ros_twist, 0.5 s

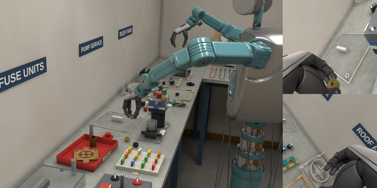R 473 -339 345, 0 0 -100, 97 26 0, 36, tips 14 21 124, 24 72 125, 6 73 125. L 582 300 106, 0 0 -100, -90 44 0, 17, tips 15 -31 124, 23 -63 125, 6 -62 125. Base. Camera 190 1695 699, 23 -92 -32, -97 -26 4

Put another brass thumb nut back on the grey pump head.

right_twist: {linear: {x: 0.000, y: 0.000, z: 0.000}, angular: {x: 0.00, y: 0.00, z: 0.00}}
right_gripper: {position: 0.036}
right_thumb: {thumb_x: 0.000, thumb_y: 0.000, thumb_z: 0.000}
right_index: {index_x: 0.000, index_y: 0.000, index_z: 0.000}
right_middle: {middle_x: 0.000, middle_y: 0.000, middle_z: 0.000}
left_twist: {linear: {x: -0.053, y: -0.073, z: 0.107}, angular: {x: 0.01, y: 0.00, z: 0.63}}
left_gripper: {position: 0.002}
left_thumb: {thumb_x: 0.000, thumb_y: -0.004, thumb_z: -0.002}
left_index: {index_x: 0.000, index_y: 0.002, index_z: -0.001}
left_middle: {middle_x: 0.000, middle_y: 0.004, middle_z: -0.003}
cmd_vel: {linear: {x: 0.000, y: 0.000}, angular: {z: 0.000}}
